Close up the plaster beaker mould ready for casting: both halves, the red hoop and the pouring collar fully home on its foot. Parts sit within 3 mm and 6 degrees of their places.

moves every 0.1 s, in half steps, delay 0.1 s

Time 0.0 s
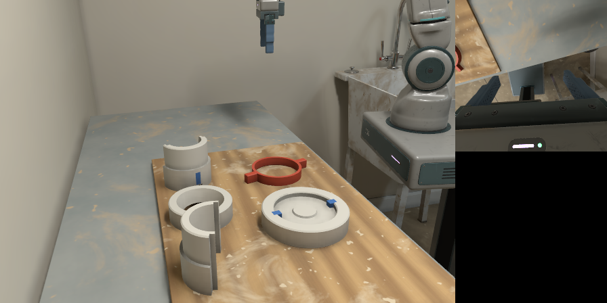C523 R531547534499600499497501600110e614464519

hold
B505500506
B519500521
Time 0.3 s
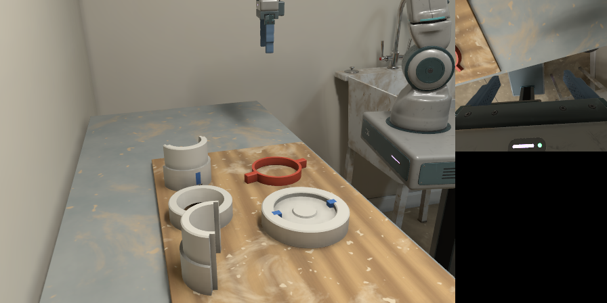C523 R531547534499600499497501600110e614464519

B535501541
R493502496 B548502556
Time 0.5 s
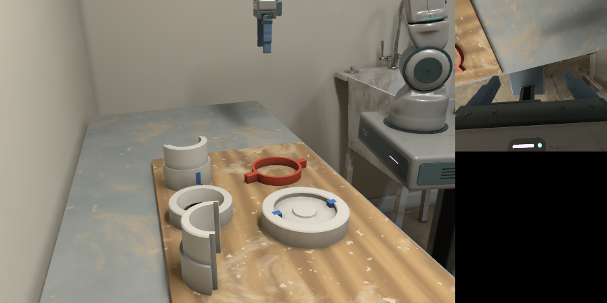C523 R527547531499600499494501600110e612464519

R495502496 B550503558
B543502548
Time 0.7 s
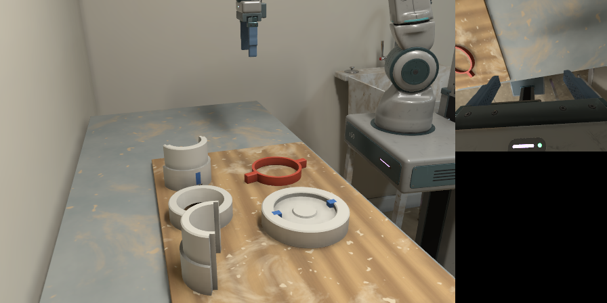C523 R515547519500600499485501599110e602464515

B526501530
hold
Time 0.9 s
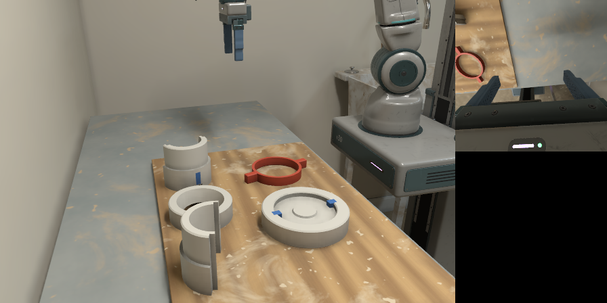C523 R506548509500600499479501598110e593464511

R506498505
R505498504
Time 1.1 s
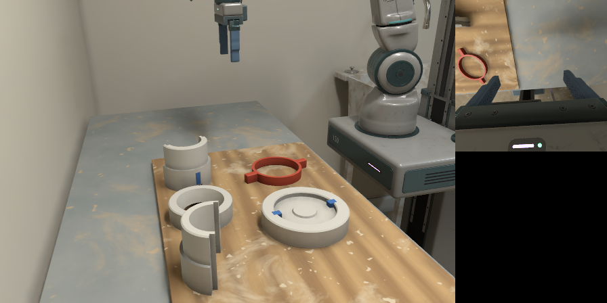C523 R505547508500600499478501597110e590464510

hold
hold
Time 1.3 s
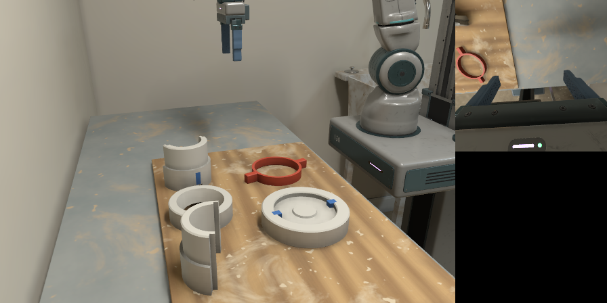C523 R506547509500600499478501598110e591464510

hold
R496504486500498500500
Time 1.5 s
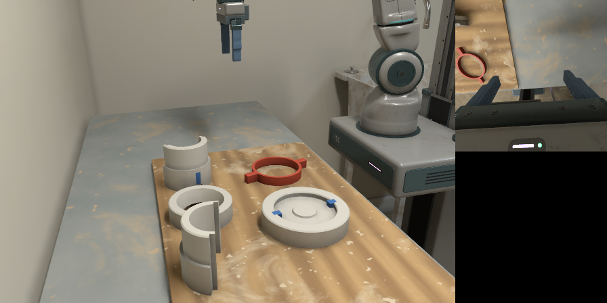C523 R506547509500600499478501598110e591464510

R490510465502496501460
R482516440503494500460
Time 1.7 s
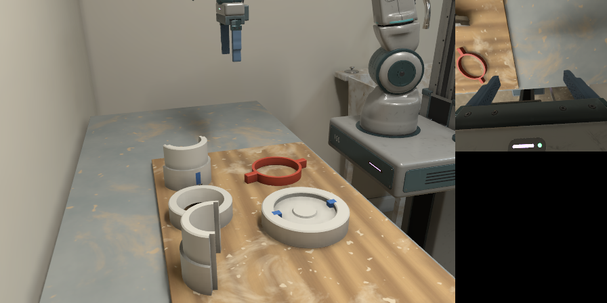C523 R505548507500600499477501597110e591464510

R478520421504492501460
R472526406504490501468
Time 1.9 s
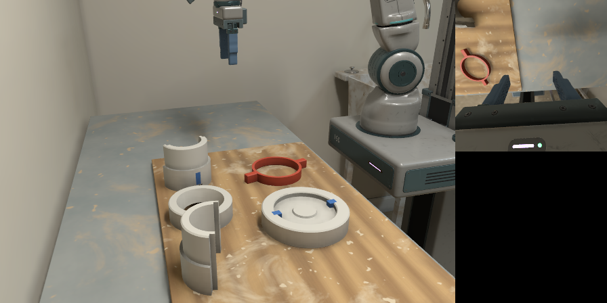C523 R504550501500600500475500597065e589465509

R472528400504488501500
R470528399504488501500
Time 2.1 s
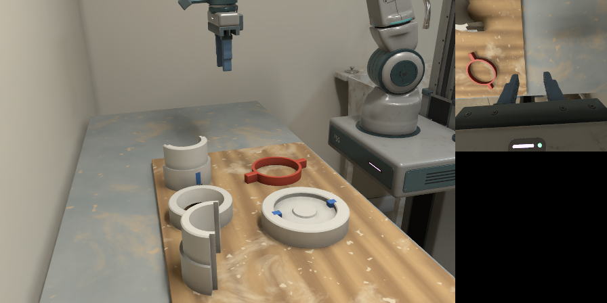C523 R501552491499600502472498596042e585466507

R470528399503488503500
R471528397503488503500
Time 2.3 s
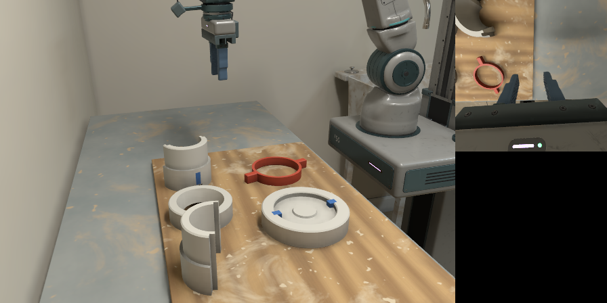C523 R498555481499600504467496594042e579467505

R473528399503488503500
R470528399503490503500
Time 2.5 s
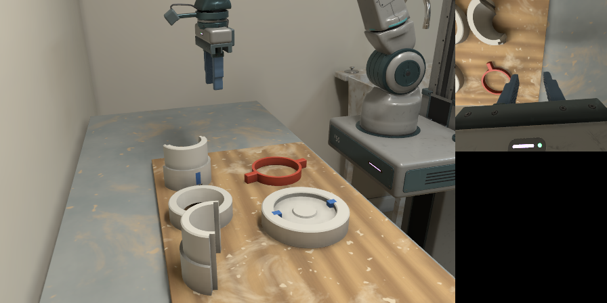C523 R495558470498600505464495593042e574470501

R470528399503490503500
R470526402503490503500
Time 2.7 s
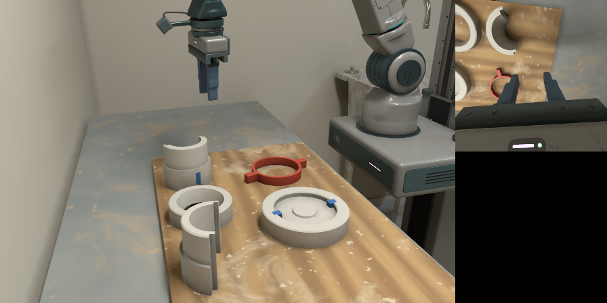C523 R492561460497600506460493592042e569473497

R474524407503488503500
R478522421503490503500
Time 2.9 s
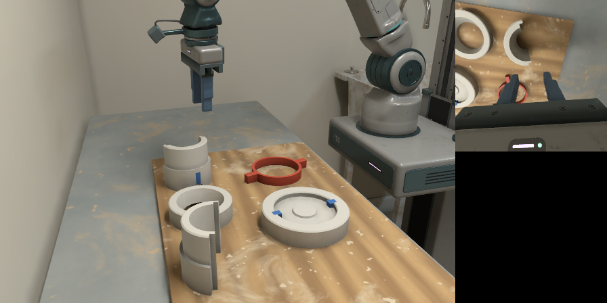C523 R489564450496600507457492590042e563476492

R482518435503492503500
R486512454
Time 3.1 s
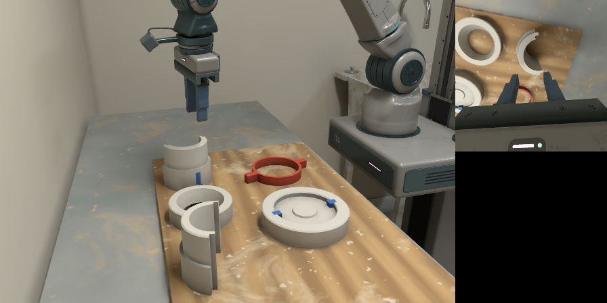C523 R487566442496600509454490588042e559480487

R492508469500496500500
R496504486500498500500
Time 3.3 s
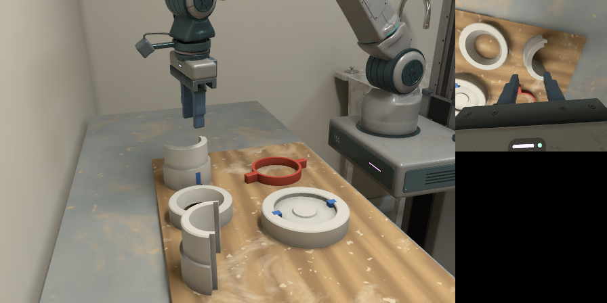C523 R486567438495599509453490588042e557483484

R498502496
hold
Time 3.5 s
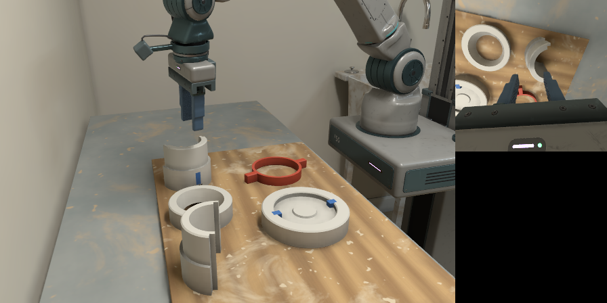C523 R486567437495599509452490587042e556484483

hold
hold
R500518503
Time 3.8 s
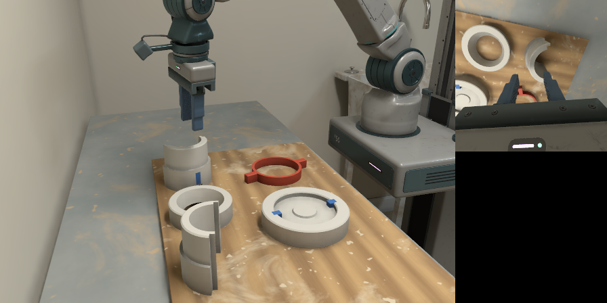C523 R486567437495599509452490587042e556484483

R500538503
R499560504500498500500
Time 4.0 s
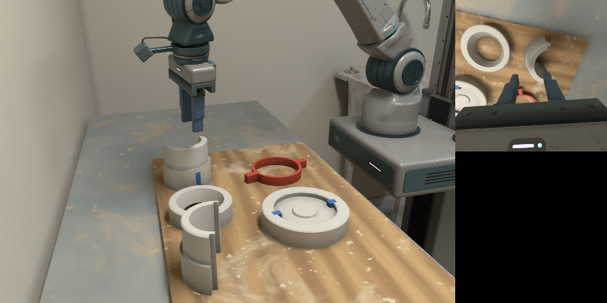C523 R486570437495599509452490587042e556484483

R499568504
R499568507
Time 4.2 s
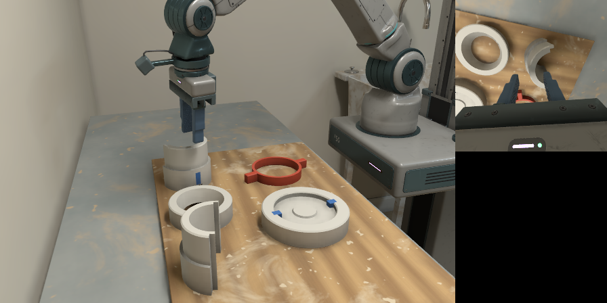C523 R486576437495599509451490587042e554485482

R498560506
R499548504
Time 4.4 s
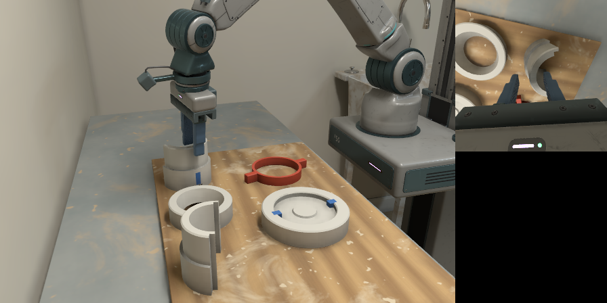C523 R486583438495599509451490587042e553487482

R497532503
R499516502
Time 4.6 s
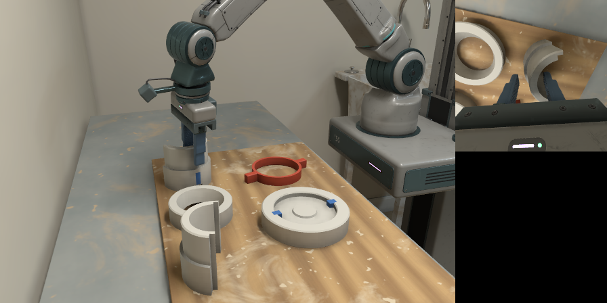C523 R485587438495599509451490587042e551489481

hold
hold
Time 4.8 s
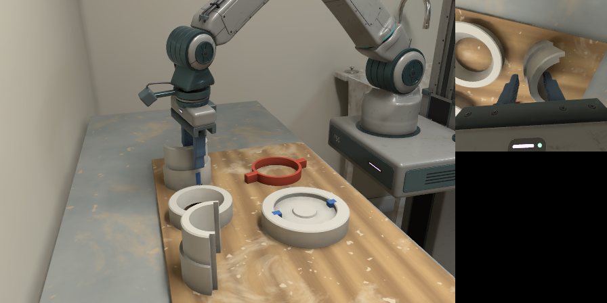C523 R485589438495599509451490587042e550489481

R500498500500500500460
R500498500500500500460
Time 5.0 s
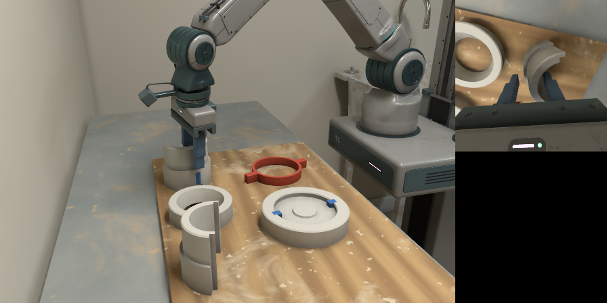C523 R485589438495599509451490587042e550489481

R500498500500500500466
hold
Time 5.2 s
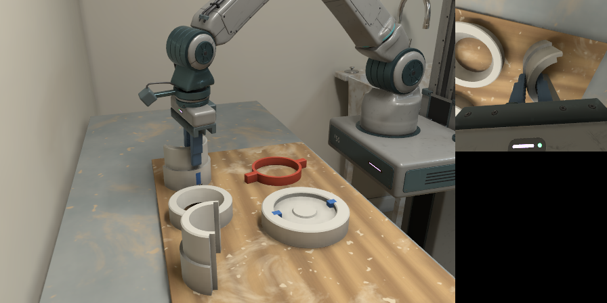C523 R485588438495599509451490587017e550489481

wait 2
R503482500
R507462495500496500500
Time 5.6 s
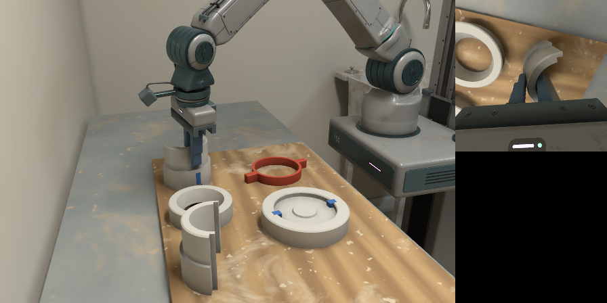C523 R485588438495599509451490587017e550489481

R531444482500480500500
R561438465500462500500
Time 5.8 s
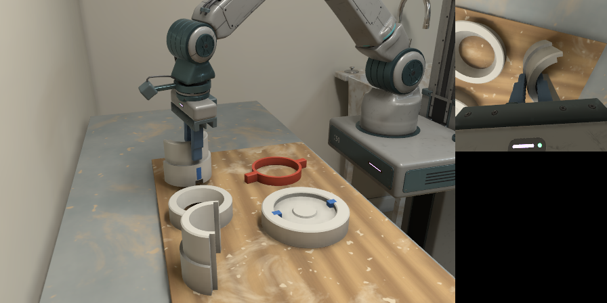C523 R486584438495599509450490586017e552488481

R588448449500446500500
R604466439498436499500
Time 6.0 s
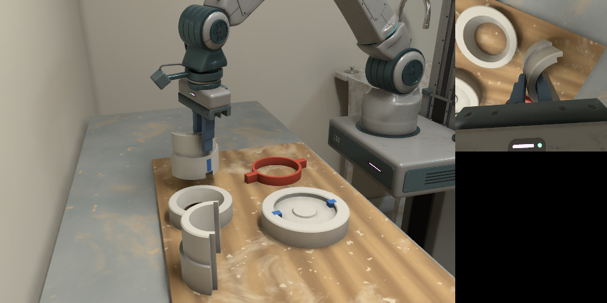C523 R493578434493599508437490577017e556484482

R612484435500430497500
R614490434500430497500
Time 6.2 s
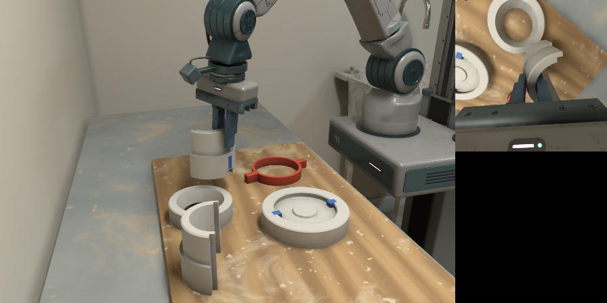C523 R504575427492600505421491560017e562480483

R615494432501430498500
R614498434500430500500
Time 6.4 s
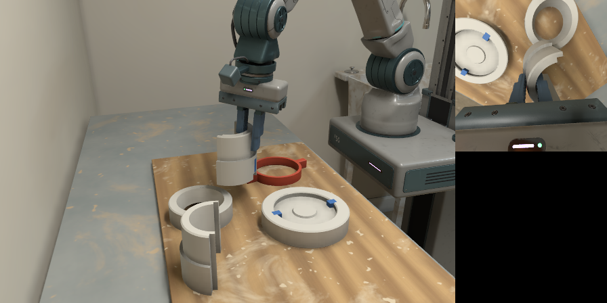C523 R516575421492600503408491539017e566477483

R609498435498432499500
R601498442500438497500e514496493
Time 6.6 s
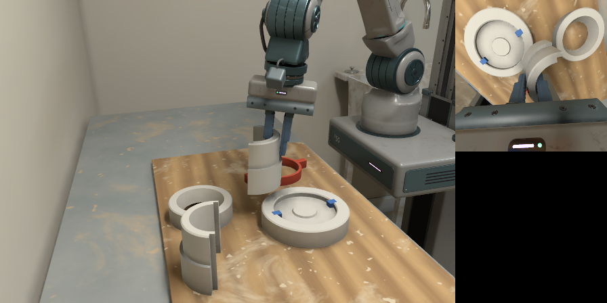C523 R528575414491600501402491515017e570476482

R585500449501448498500
R568504460501458498500
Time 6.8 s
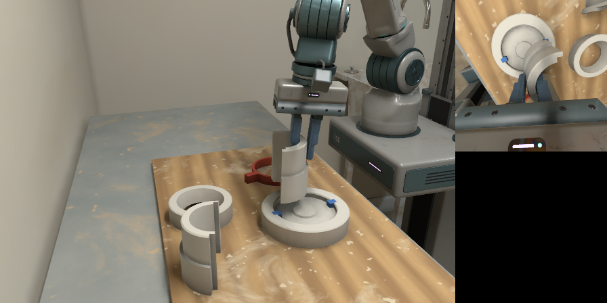C523 R538574408492600499401492494017e572475481

R546508473498472499500
R524512487498484499500
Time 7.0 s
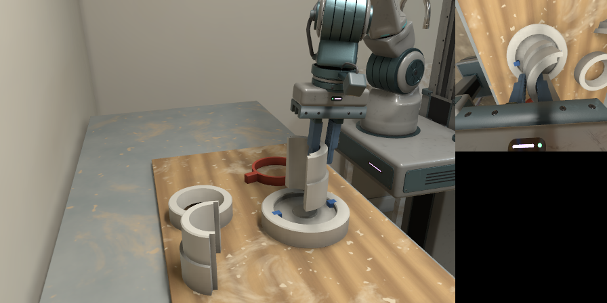C523 R544575404492600499402492480017e573475480

R510510495
hold
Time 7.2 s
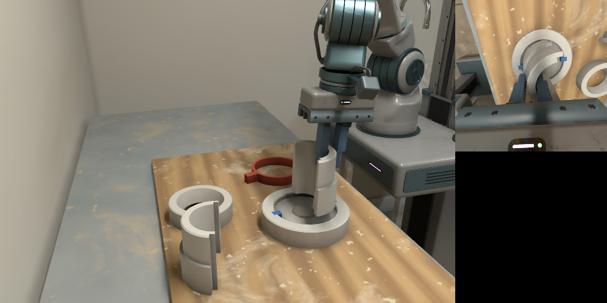C523 R546577403492600498403492476017e572475479

hold
hold
